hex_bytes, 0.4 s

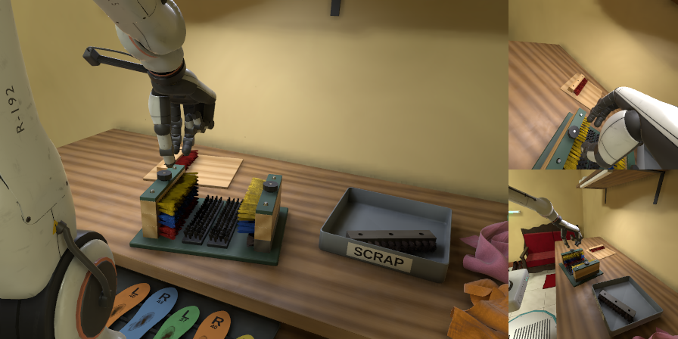R -153 289 793, 0 100 4, 17 -4 98, 45, tips 21 34 176, 34 99 178, 9 100 177, -14 57 90, -30 54 83. Base. Camera 461, 1 38 93, 100 -4 0

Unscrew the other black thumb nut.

68881380F7F47D8C81AC28008008008008008008008008007FF80181C7FB80C824800800800
